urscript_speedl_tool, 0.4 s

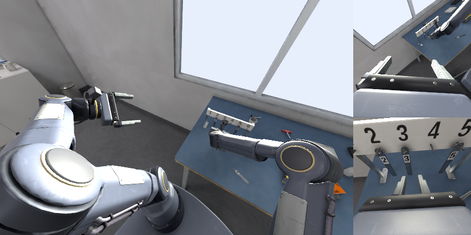R 289 620 478, 41 59 69, 87 -2 -50, 32. L -181 328 368, 72 46 52, 35 42 -84, 110. Base. Camera 683, 0 72 70, 100 0 0

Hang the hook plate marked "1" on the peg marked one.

speedl(in_tool([-0.033, 0.144, -0.108, -0.07, -0.08, -0.78]), a=5) # right
rq_move(181) # right
speedl(in_tool([0.000, 0.000, 0.000, 0.00, 0.00, 0.00]), a=5) # left
rq_move(0) # left
set_base([0.000, 0.000, 0.000])
